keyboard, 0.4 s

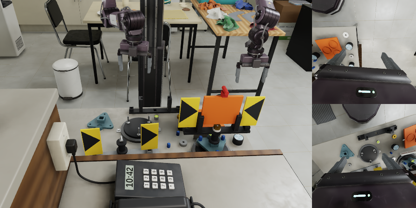R -76 502 958, 0 100 0, 99 0 -11, 110. L 459 574 1014, 5 99 -10, 100 -6 -4, 110. Base. Camera 764, 2 58 81, 100 -3 0

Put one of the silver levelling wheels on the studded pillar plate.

L> a30 f47 w43 i3 e2 j1
